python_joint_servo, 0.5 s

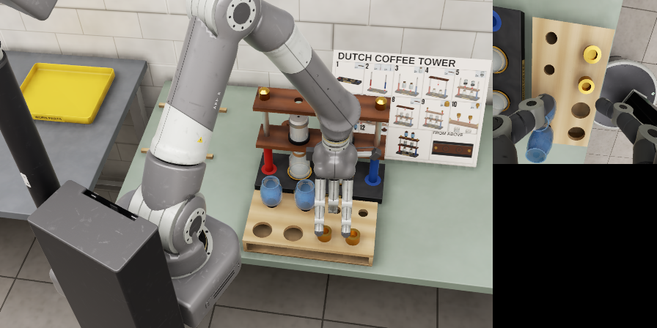R joints -3 31 -23 125 16 34 104, 473 -128 191, 0 0 -100, -89 -47 0, 54, tips 0 -39 176, 30 123 159, 0 37 178, -30 122 159. Torso joints 834. Base. Camera -469 -606 1451, 53 42 -74, 55 -83 -7
arm.servo_j([-0.060, 0.537, -0.410, 2.174, 0.287, 0.590, 1.821])
arm.gripper.move(0.054)
arm.move_thumb(0.000, -0.039, 0.176)
arm.move_index(0.030, 0.123, 0.159)
arm.move_middle(0.000, 0.037, 0.178)
arm.move_ring(-0.030, 0.122, 0.159)
torso.move(0.834)
base.move(0.000, 0.000, 0.000)

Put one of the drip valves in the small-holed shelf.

arm.servo_j([0.080, 0.663, -0.259, 2.242, 0.489, 0.344, 1.814])
arm.move_thumb(0.000, -0.040, 0.176)
arm.move_index(0.030, 0.124, 0.157)
arm.move_middle(0.000, 0.038, 0.178)
arm.move_ring(-0.030, 0.126, 0.156)
